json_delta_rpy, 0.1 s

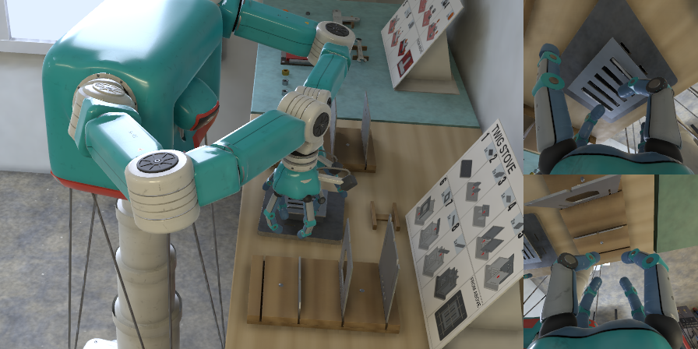R 389 -264 198, 0 1 -100, -73 -68 -1, 44, tips 0 -29 123, 29 0 123, 0 29 123, -28 0 123. L 361 32 64, 2 1 -100, 13 -99 -1, 29, tips 0 22 111, 84 0 118, 0 -21 111, -84 0 118. Base. Camera 561 -1357 1021, -18 82 -55, 97 24 5

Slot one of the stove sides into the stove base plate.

{"left": {"position": {"x": 1.6, "y": 8.8, "z": 9.9}}}
